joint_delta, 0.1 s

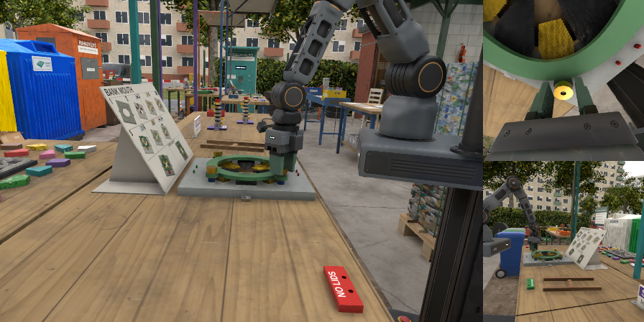R joints -33 34 123 0 23 61, 370 205 69, 1 0 -100, -46 -89 -1, 38. Torso joints 589. Base. Camera 222 1007 302, 30 -92 -26, -95 -32 3

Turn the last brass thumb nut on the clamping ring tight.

R501501499507501208500 B500500500
